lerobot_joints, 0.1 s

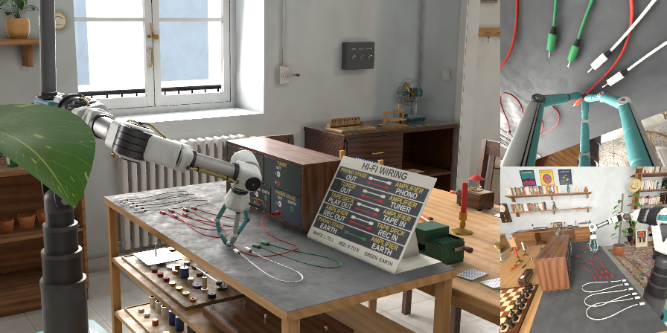R joints 105 98 -123 84 -68 74 -26, 362 -538 15, 4 36 -93, -99 -8 -7, 4, tips 0 -11 198, 3 6 197, -4 6 197. Torso joints 346. Base. Camera -820 -2287 700, 57 79 -20, 81 -59 0
{"j1.pos": 105.3, "j2.pos": 98.1, "j3.pos": -123.0, "j4.pos": 84.4, "j5.pos": -68.2, "j6.pos": 73.5, "j7.pos": -25.7, "grip.pos": 2, "thumb_x.pos": 0.0, "thumb_y.pos": -10.8, "thumb_z.pos": 197.8, "index_x.pos": 3.2, "index_y.pos": 5.7, "index_z.pos": 196.5, "middle_x.pos": -4.4, "middle_y.pos": 6.3, "middle_z.pos": 197.1, "t1.pos": 345.7, "forward.pos": 0.0, "left.pos": 0.0, "turn_left.pos": 0.0}

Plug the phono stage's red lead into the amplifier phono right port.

{"j1.pos": 106.5, "j2.pos": 99.9, "j3.pos": -117.6, "j4.pos": 87.2, "j5.pos": -70.4, "j6.pos": 78.0, "j7.pos": -19.3, "grip.pos": 15, "thumb_x.pos": 0.0, "thumb_y.pos": 11.2, "thumb_z.pos": 189.8, "index_x.pos": -17.8, "index_y.pos": -10.3, "index_z.pos": 185.5, "middle_x.pos": 17.6, "middle_y.pos": -9.7, "middle_z.pos": 185.1, "t1.pos": 345.8, "forward.pos": 0.1, "left.pos": 0.0, "turn_left.pos": 0.0}
